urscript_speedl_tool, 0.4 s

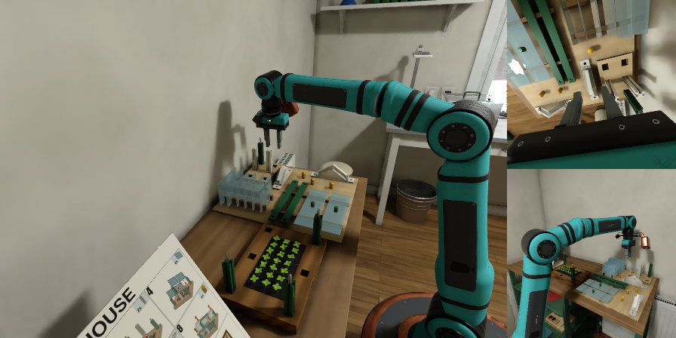R 58 427 991, 5 99 9, -90 1 43, 35. Camera 620, -2 47 88, 100 4 0

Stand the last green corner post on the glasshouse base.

speedl(in_tool([-0.176, 0.153, 0.013, -0.02, 0.16, 0.02]), a=5)
rq_move(173)
